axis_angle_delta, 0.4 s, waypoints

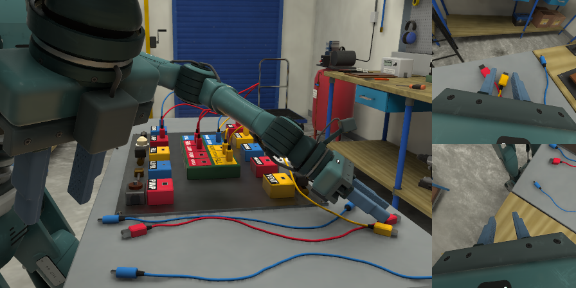R 333 -398 208, -36 21 -91, 50 87 0, 36. L 709 -27 42, 82 -21 -54, -25 -97 0, 33. Base. Camera 493 -677 336, -10 96 -27, 99 11 0

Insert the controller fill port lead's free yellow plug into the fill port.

right position: 0.0 0.0 0.0
left position: 0.2 -0.5 -2.4; rotation: 0.06 -0.36 0.93 0.4
base: 0.0 0.0 0.0
